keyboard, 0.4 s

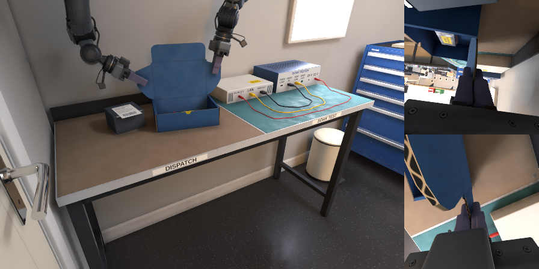R 50 253 1030, -24 97 -3, -24 -3 97, 6. L -238 276 956, 80 55 23, -26 -3 97, 6. Base. Camera 434, 0 48 88, 100 1 0

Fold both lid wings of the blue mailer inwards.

R> d1 s8 e11 x6 L> d3 s7 q12 x6
